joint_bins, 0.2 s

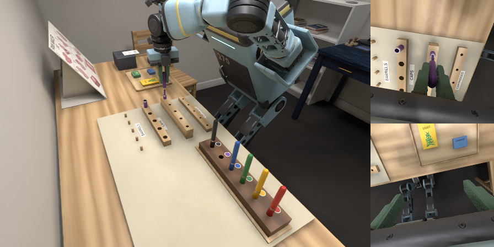R joints 150 52 -81 129 -56 102 -98, 340 -207 244, 0 0 -100, 0 -100 0, 110. L joints 157 14 -117 99 -56 71 155, 472 34 145, 0 -1 -100, -100 10 0, 13. Torso joints 346. Base. Camera 759 741 534, -38 -68 -63, -88 47 2

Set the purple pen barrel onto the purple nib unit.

128 128 128 128 128 128 128 255 127 128 128 129 127 127 129 1 128 128 128 128
